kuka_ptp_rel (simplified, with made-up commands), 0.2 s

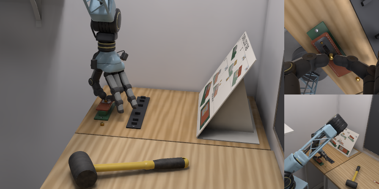R joints 31 55 59 117 114 -50 -58, 623 133 43, 1 0 -100, 58 -82 1, 7, tips 0 -17 158, 30 107 171, 0 13 160, -30 100 173. Torso joints 590. Camera 405 -1407 604, 21 92 -33, 98 -20 4

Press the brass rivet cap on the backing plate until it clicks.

PTP_REL {A1 0.16, A2 -0.20, A3 0.29, A4 -0.02, A5 0.32, A6 -0.22, A7 -0.22}
GRIP(0.0)
SET_thumb({thumb_x 0.0, thumb_y 6.2, thumb_z 0.0})
SET_index({index_x 0.0, index_y 15.9, index_z -12.9})
SET_middle({middle_x 0.0, middle_y -6.3, middle_z -0.2})
SET_ring({ring_x 0.0, ring_y 23.9, ring_z -15.9})
